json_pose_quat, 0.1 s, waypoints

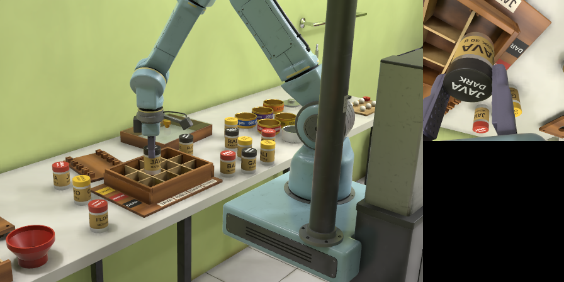R 446 184 898, 0 0 -100, -71 71 0, 43. Base. Camera -591 1124 1453, 62 -70 -35, -74 -67 1
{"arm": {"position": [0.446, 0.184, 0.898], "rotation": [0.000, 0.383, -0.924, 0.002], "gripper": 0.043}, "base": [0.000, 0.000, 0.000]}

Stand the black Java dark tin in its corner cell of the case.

{"arm": {"position": [0.445, 0.189, 0.889], "rotation": [-0.001, 0.376, -0.926, 0.000], "gripper": 0.034}, "base": [0.000, 0.001, 0.000]}
